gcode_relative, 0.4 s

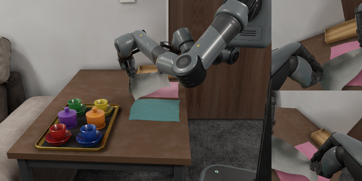R 425 20 119, 22 5 -97, 61 -79 10, 0, tips 17 33 123, 24 48 124, 6 45 122, -14 43 56. L 539 112 119, -10 -21 -97, -60 79 -11, 0, tips 17 -35 122, 23 -46 123, 6 -47 122, -14 -43 56. Base. Camera 4 1334 584, 36 -85 -38, -93 -38 -4

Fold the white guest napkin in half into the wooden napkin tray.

T2 G91 G1 X0.0 Y0.0 Z0.0 A0.0 B0.0 C0.0 S0.5
M100 (base) 0.0 0.0 -10.3
